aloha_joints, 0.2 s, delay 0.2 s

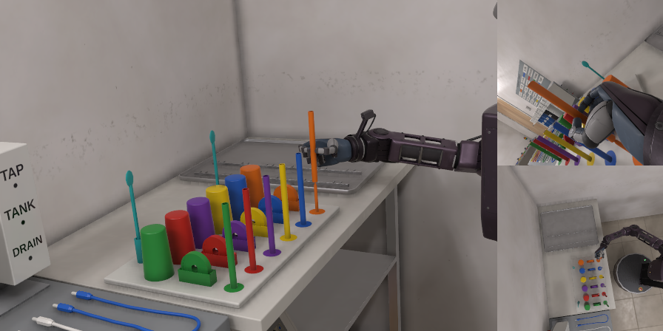R joints 55 34 -52 83 140 -37 19, 556 11 155, -34 94 10, 94 34 -4, 3, tips 15 26 90, 16 45 92, 5 37 55, -8 35 48, -18 35 44. Torso joints 525. Base. Camera -415 994 555, 74 -61 -29, -66 -75 -9
[0.961, 0.600, -0.914, 1.452, 2.449, -0.647, 0.332, 0.03, 0.015, 0.026, 0.090, 0.016, 0.045, 0.092, 0.005, 0.037, 0.055, -0.008, 0.035, 0.048, -0.018, 0.035, 0.044, 0.525, 0.000, 0.000, 0.000]

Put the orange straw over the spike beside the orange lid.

[0.927, 0.586, -0.898, 1.433, 2.448, -0.662, 0.296, 0.00, 0.015, 0.027, 0.089, 0.017, 0.041, 0.089, 0.005, 0.037, 0.055, -0.008, 0.035, 0.048, -0.018, 0.034, 0.044, 0.525, 0.000, 0.000, 0.000]
